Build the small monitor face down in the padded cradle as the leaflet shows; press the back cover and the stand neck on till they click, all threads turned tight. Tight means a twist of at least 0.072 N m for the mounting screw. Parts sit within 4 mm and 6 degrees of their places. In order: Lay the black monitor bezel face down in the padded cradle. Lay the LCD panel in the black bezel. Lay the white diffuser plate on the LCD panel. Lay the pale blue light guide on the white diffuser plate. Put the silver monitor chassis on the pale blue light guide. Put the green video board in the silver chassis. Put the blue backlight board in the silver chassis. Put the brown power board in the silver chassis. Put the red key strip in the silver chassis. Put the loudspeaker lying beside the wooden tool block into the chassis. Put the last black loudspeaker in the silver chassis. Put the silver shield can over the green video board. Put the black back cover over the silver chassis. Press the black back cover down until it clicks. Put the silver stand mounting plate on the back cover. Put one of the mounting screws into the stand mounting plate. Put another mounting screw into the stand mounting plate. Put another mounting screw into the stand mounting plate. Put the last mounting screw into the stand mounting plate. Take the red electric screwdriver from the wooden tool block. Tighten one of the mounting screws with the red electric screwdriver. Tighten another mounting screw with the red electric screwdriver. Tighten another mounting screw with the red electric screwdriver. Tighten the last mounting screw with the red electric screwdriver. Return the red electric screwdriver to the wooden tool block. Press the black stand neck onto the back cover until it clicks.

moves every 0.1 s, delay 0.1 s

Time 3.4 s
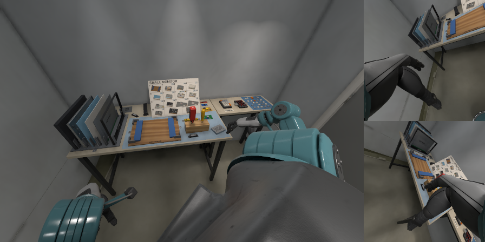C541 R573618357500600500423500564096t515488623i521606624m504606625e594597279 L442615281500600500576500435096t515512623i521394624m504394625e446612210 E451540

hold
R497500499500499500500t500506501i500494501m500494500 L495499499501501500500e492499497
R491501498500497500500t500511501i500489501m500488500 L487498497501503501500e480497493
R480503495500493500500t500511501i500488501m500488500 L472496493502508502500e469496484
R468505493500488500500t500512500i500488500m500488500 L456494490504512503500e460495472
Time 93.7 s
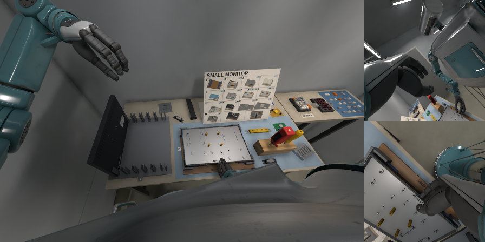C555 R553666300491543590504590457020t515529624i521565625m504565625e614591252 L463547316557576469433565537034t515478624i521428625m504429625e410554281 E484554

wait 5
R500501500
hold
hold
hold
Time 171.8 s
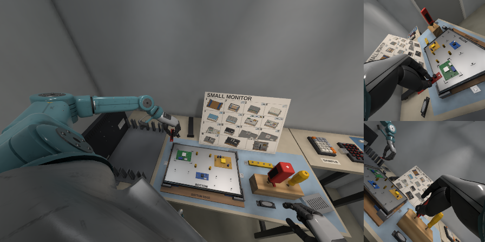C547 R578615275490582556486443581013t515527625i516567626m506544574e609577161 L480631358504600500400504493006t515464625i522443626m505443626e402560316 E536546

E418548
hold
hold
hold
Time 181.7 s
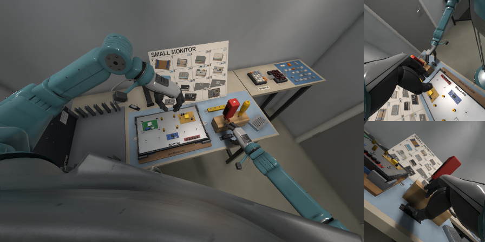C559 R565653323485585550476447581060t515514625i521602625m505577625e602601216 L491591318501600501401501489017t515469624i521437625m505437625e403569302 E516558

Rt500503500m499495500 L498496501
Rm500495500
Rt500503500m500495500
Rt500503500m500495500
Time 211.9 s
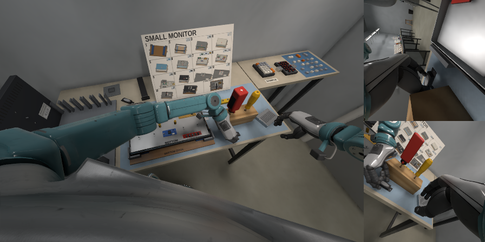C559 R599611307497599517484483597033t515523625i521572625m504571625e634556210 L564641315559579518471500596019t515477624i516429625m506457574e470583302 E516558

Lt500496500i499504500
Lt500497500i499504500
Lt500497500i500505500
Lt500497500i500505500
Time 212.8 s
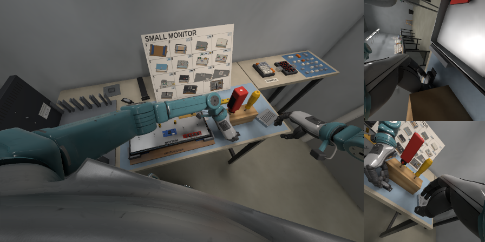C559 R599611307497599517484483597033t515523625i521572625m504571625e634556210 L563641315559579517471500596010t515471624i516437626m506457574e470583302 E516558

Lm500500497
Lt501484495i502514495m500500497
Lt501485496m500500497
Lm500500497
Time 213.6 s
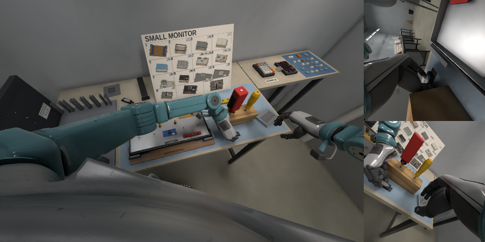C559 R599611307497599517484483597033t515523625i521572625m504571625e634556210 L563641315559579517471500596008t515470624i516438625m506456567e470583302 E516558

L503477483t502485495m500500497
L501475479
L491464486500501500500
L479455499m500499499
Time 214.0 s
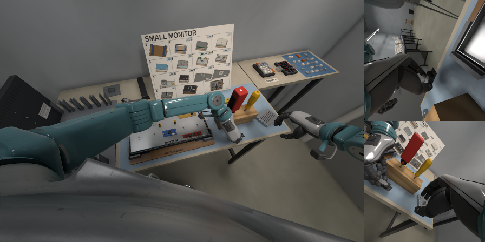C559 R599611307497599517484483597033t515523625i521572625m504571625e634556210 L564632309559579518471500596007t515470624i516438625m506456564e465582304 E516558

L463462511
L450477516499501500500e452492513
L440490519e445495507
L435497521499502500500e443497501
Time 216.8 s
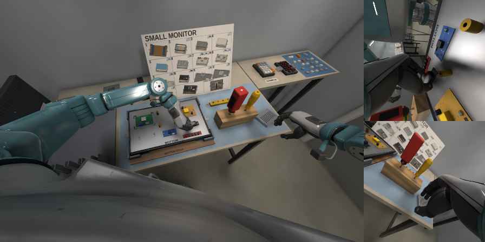C559 R599611307497599517484483597033t515523625i521572625m504571625e634556210 L512630324559579518472499596008t516469624i515438625m506455563e420580304 E516558

L502500501498501510500
L502503501499501508500
L501505500499501504500
L500505500
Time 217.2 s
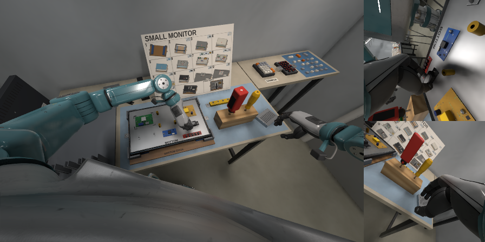C559 R599611307497599517484483597033t515523625i521572625m504571625e634556210 L512630324551584515474499596008t516469624i516438625m506455563e423578307 E516558

L500504500
hold
hold
L500500500
L500497500500500501500
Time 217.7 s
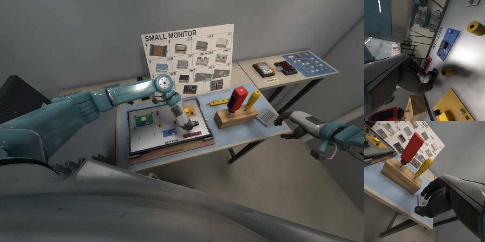C559 R599611307497599517484483597033t515523625i521572625m504571625e634556210 L512630324551585515474499597008t516469624i515438625m506455563e424578307 E516558

L501498501499500506500
L502500501498501510500
L502503501498501508500
L501505501
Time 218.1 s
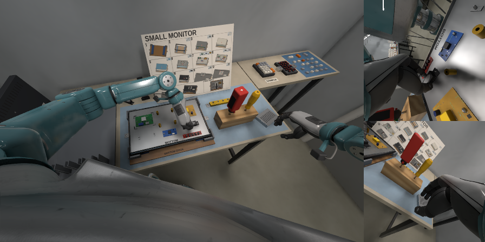C559 R599611307497599517484483597033t515523625i521572625m504571625e634556210 L512630324543589513475498597008t516469624i515438625m506455563e427577309 E516558

hold
L500504500
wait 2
L500500500
L500497500500501502500
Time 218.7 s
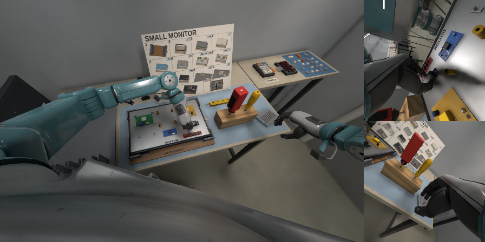C559 R599611307497599517484483597033t515523625i521572625m504571625e634556210 L512630324542590512475499597008t516469624i515438625m506455563e428576310 E516558

L501498501499501506500
L503500501498500509500
L502503501498500507500
L501505501
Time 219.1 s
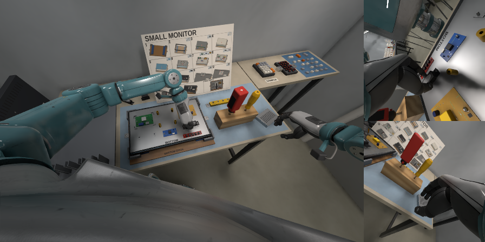C559 R599611307497599517484483597033t515523625i521572625m504571625e634556210 L512630324534593510476498597008t516469624i515438625m506455563e432575311 E516558

L500505500500500501500
hold
hold
L500503500500501500500
L500501500500502500500t500486496
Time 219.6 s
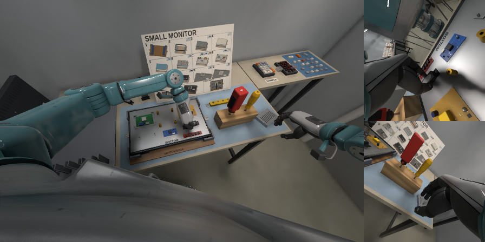C559 R599611307497599517484483597033t515523625i521572625m504571625e634556210 L512630324533594510476498597008t516469624i515438625m506455563e433575311 E516558

L500500499500502500500
L500500499499502500500
hold
hold
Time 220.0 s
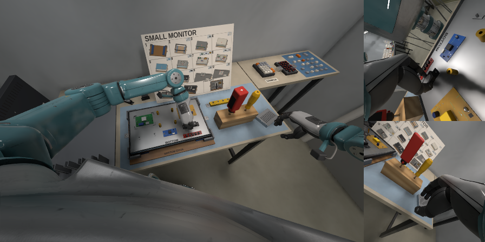C559 R599611307497599517484483597033t515523625i521572625m504571625e634556210 L512630324533594509478499598008t516469624i515438625m506455563e434575312 E516558

L499500500
L499501500
L500502500
L500503500
hold
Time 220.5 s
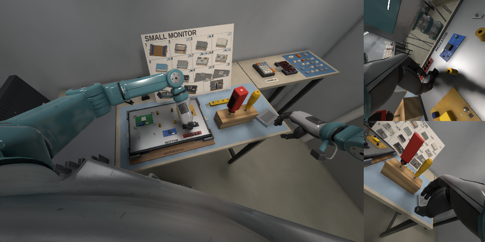C559 R599611307497599517484483597033t515523625i521572625m504571625e634556210 L512630324533594508478499598008t516469624i515438625m506455563e434575311 E516558

hold
hold
L500500500t500493498i501508498
Lt500499500i500501500
Lt500501500i500499500
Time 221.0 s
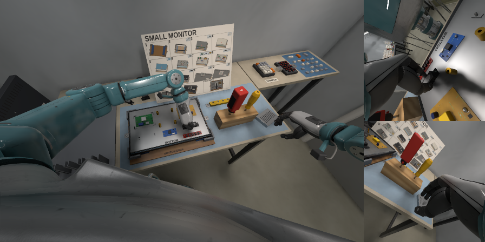C559 R599611307497599517484483597033t515523625i521572625m504571625e634556210 L512631324533594508478499598008t516470624i515438625m506455563e434575311 E516558

Lt500502500i500498500
Lt500502500i500498500
Lt500503500i500498500
Lt500504500i500495500m500502503
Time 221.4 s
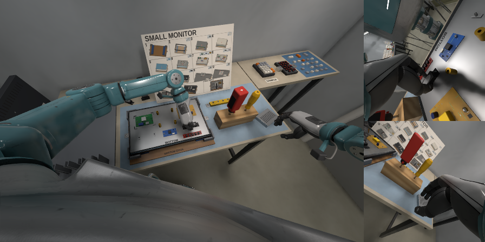C559 R599611307497599517484483597033t515523625i521572625m504571625e634556210 L512631324533594508478499598012t515472624i515435625m506455563e434575311 E516558

Lt500504500m500503505
Lm500501509
Lm500500506
L500499500i500499500m500499506
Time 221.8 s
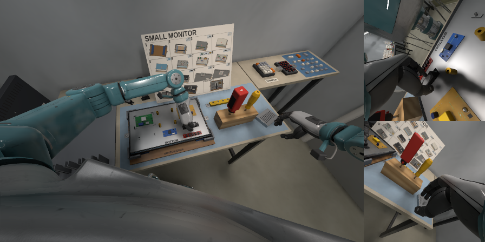C559 R599611307497599517484483597033t515523625i521572625m504571625e634556210 L512631324533594508478499598017t515476624i515430625m506458570e434575311 E516558

Lm500500502
L500499500m500500502
L500499500m500499501
L500494500e498494503
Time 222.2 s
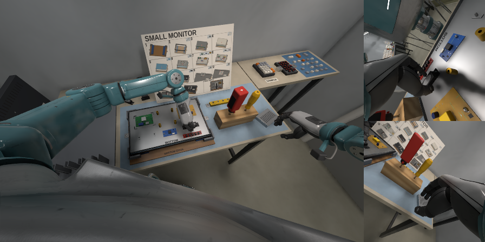C559 R599611307497599517484483597033t515523625i521572625m504571625e634556210 L512630324533594508478499598018t515476624i515429625m507457573e434575311 E516558

L500486500
L500482501
L500482500
L500486500
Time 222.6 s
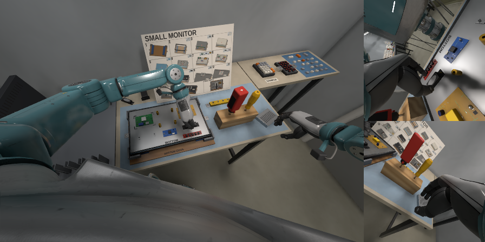C559 R599611307497599517484483597033t515523625i521572625m504571625e634556210 L512625324533594508478499598018t515476624i515429625m507456574e433572313 E516558

L500493500
hold
hold
hold
Lt500502500i500498500m500500501
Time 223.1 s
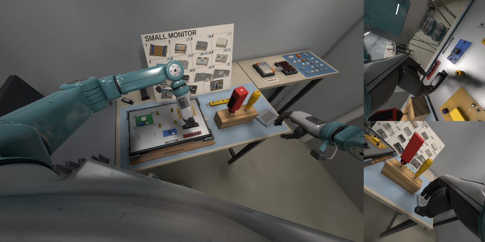C559 R599611307497599517484483597033t515523625i521572625m504571625e634556210 L512622324533594508478499598018t515476624i515429625m507456574e432571313 E516558

Lt500509502i500490502m499499512
Lt500521502i502479502m498490532
Lt500529500i503474500m497462547
Lt500527497i504477497m497441538
Li504485497m500455521
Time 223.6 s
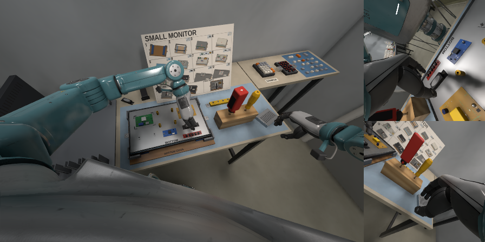C559 R599611307497599517484483597033t515523625i521572625m504571625e634556210 L512622324533594508478499598051t515495626i517410628m505447606e432571313 E516558

Li503492498m501473503
Lm501488499
hold
Lt500501500
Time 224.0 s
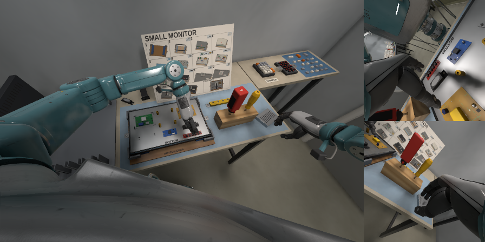C559 R599611307497599517484483597033t515523625i521572625m504571625e634556210 L512622324533594508478499598096t515511623i521394624m504399626e432571313 E516558

Lm500498500
hold
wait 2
L492489504500491501500t500489501i500505501m500506500
L482480508499481502500t500484501i500511501m500512500
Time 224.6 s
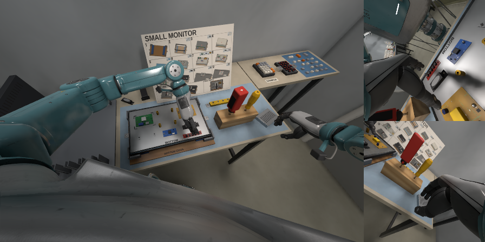C559 R599611307497599517484483597033t515523625i521572625m504571625e634556210 L512622324533594508478499598096t515512623i521394624m504394625e432571313 E516558

L469480515498472503500t500484501i500512501m500512500
L460487520497467503500t500487500i500512500m500512500
L455494523496464503500t500487500i500511500m500512500
L453498524495463503500t500487500i500511500m500512500e453487480
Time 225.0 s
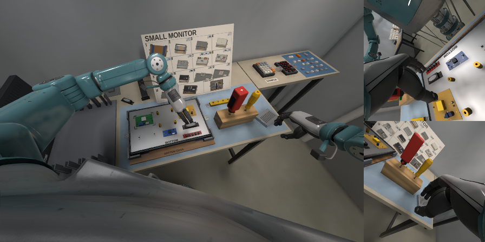C559 R599611307497599517484483597033t515523625i521572625m504571625e634556210 L500615330525595517445500583073t515495624i521408626m504407625e417568310 E516558

L452500524495463503500t500487500i500511500m500512500
L452500525495464502500t500491500i500511500m500512500
L452500525495464502500t500498500i500511500m500511500
L452500526495464502500t500499500i500505500m500505500
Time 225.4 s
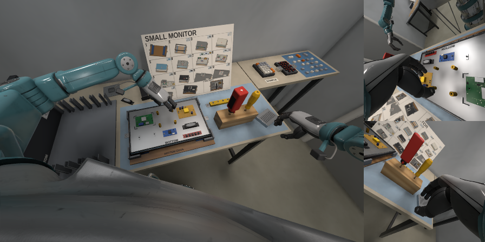C559 R599611307497599517484483597033t515523625i521572625m504571625e634556210 L480615340511598519410501543044t515480624i521422626m504422625e398563301 E516558

L452500526495464501500t500502500i500501500m500501500
L451500526495463500500t500496500i500502500m500501500
L451500526495463499500t500499500
L451500526496463499500t500497500
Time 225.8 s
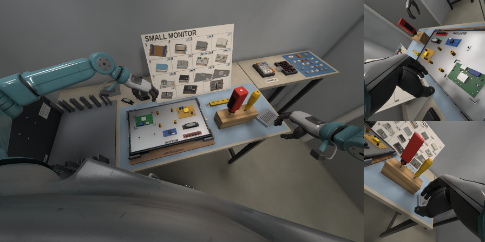C559 R599611307497599517484483597033t515523625i521572625m504571625e634556210 L459615351500599514400501491038t515480624i521427626m504427625e388557293 E516558

L451501526496464499500t501492498i500506498m500504499
L451501525496464498500t500499500i501500500m500501500
L454507524496464497500
L458515522496464497500i500497501e497496497
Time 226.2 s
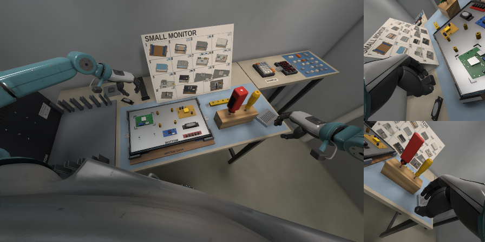C559 R599611307497599517484483597033t515523625i521572625m504571625e634556210 L438615361497600506419501441028t516474623i521432625m504430625e382552287 E516558

L466530518497467497500m500499500
L475540513498472498500
L487537506498483499500
L496522502500493500500
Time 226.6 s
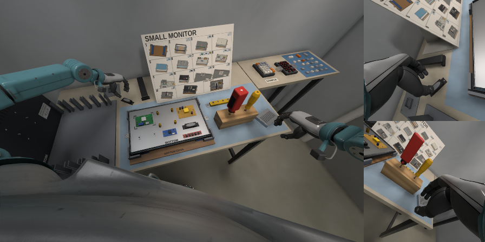C559 R599611307497599517484483597033t515523625i521572625m504571625e634556210 L423626369500600500455500411033t515477624i521429625m504429625e382554286 E516558

L500510500500498500500
hold
hold
hold
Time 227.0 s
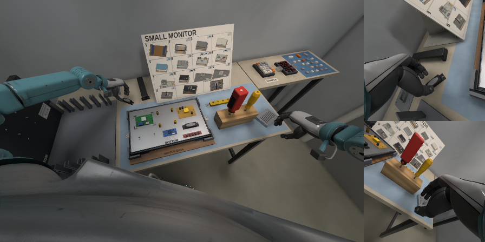C559 R599611307497599517484483597033t515523625i521572625m504571625e634556210 L422632369500600499461500408033t515477624i521429625m504429625e383557287 E516558

L503507501501501501500
L506514502501502501500
L505517502
L502515501
